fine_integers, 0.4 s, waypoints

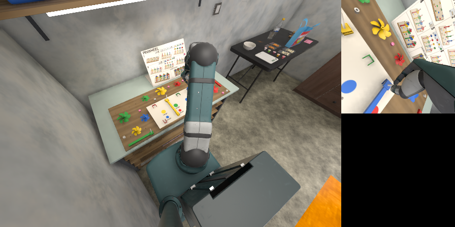R 552 -338 114, -34 -30 -89, 92 9 -38, 0, tips 15 37 123, 16 55 125, 7 44 66. Base. Camera 1 138 752, 48 -27 -84, -49 -87 0
55216,-33847,11389,-19466,-22706,7101,0,1545,3715,12346,1623,5492,12502,673,4400,6619,0,0,0

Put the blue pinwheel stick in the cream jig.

55038,-34549,11311,-19649,-22627,7097,0,1608,4137,12213,1696,5145,12358,670,4394,6597,0,0,0
